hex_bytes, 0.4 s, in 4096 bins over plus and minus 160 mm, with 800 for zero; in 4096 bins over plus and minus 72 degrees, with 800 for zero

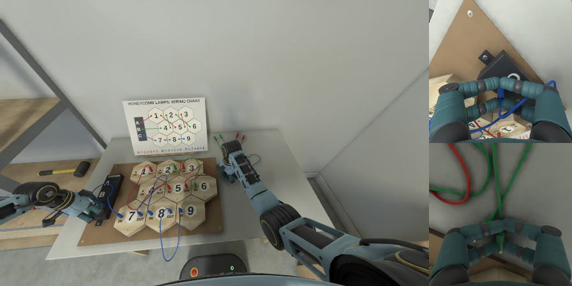R 69 675 377, -1 100 0, 61 0 -79, 0, tips 18 -2 108, 19 8 113, -19 11 109, -19 -12 108. L -476 616 194, 12 98 13, -77 1 64, 0, tips 19 5 109, 19 -7 109, -19 -9 109, -19 9 108. Base. Head -5 48. Camera 672, 0 74 67, 100 0 0

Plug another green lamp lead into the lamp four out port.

97B7F3816800800800FFF7FA7E37EE8008217E48007E97ED80081B7EB7EE8007CF800800800FFF8008008008008147F78008137F48007F47F6800800800800800
